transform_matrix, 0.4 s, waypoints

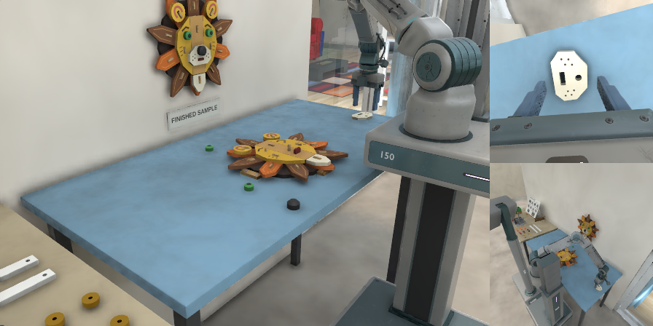R -373 -373 869, 0 0 -100, 16 99 0, 74. Base. Camera 1110 276 1302, -71 -59 -39, -64 77 -1
matrix: -0.987 0.162 -0.001 -0.373 0.162 0.987 0.002 -0.373 0.001 0.002 -1.000 0.869; gripper: 0.074
base: 0.000 0.000 0.000

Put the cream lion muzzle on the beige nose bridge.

matrix: -0.985 0.171 -0.001 -0.371 0.171 0.985 0.002 -0.376 0.001 0.002 -1.000 0.838
